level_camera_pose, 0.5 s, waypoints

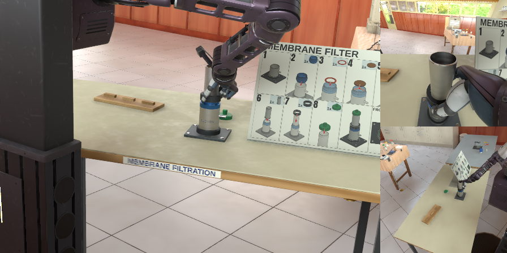R 84 426 1535, -44 82 38, 66 1 75, 53, tips 10 6 104, 20 72 105, 5 72 105, -8 34 50, -18 33 45. Base. Camera 1342, 2 32 95, 100 -5 0
R521607634456582538566501575053t500500500i500500500m500500500r500500500l500500500 B500500500

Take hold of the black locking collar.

R520606634485582556597500526039t504514500i500495499m500493499r500501497l500501498 B500500499
